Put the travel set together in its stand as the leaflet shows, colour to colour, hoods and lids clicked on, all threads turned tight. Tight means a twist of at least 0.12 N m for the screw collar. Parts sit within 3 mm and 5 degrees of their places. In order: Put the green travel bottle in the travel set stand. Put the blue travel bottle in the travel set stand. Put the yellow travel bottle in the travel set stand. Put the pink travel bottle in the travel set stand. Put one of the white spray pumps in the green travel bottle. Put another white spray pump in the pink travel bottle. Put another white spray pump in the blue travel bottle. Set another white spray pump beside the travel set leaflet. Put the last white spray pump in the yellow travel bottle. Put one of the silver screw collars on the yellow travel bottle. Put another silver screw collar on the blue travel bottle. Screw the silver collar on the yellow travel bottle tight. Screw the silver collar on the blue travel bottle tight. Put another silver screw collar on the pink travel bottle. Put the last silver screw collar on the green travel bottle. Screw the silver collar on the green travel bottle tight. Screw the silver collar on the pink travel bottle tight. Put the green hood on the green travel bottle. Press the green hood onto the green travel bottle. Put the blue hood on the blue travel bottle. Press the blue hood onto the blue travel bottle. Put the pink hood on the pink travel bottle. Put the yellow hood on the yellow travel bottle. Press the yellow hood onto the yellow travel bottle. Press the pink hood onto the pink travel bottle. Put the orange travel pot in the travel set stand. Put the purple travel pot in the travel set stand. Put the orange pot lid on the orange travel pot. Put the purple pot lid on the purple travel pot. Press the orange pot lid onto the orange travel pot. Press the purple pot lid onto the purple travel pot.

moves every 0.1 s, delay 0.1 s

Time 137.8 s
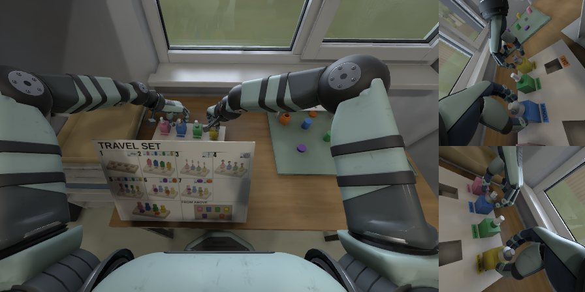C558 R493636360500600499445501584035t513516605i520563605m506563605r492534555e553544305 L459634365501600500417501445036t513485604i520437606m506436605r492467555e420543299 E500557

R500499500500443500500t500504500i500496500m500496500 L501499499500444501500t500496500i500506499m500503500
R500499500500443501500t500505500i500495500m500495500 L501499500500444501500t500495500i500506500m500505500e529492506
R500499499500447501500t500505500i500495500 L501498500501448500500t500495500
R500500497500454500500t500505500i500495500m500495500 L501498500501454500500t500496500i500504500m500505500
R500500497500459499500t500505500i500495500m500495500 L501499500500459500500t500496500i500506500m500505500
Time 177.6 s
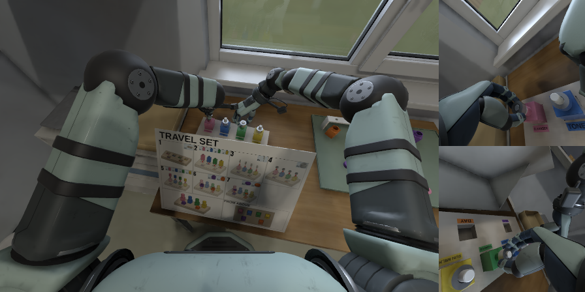C558 R521633361499600501403500476018t513522604i520553605m505553605r491536547e567553307 L488630372499600502525502403018t513477605i520446605m506448605r492464546e465539301 E500557

L499484499
L499484498
L499489498
hold
hold
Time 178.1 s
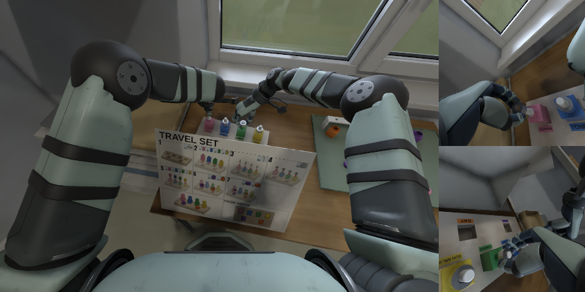C558 R521633361499600501403500476018t513522604i520553605m505553605r491536547e567553307 L489624372499600501525502403018t513477605i520446605m506448605r492464546e464535299 E500557

hold
hold
Rt499511497i500495499
hold
hold
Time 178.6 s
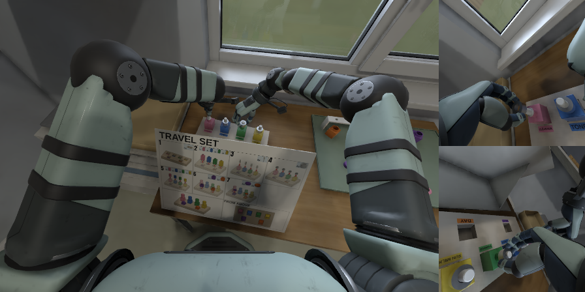C558 R521633361499600501403500476018t513522604i520553605m505553605r491536547e567553307 L489624372499600501525501403018t513477605i520446605m506448605r492464546e464535299 E500557

hold
hold
Lt501489497m500502499
hold
hold
Rt502511497 L498502498500500496500
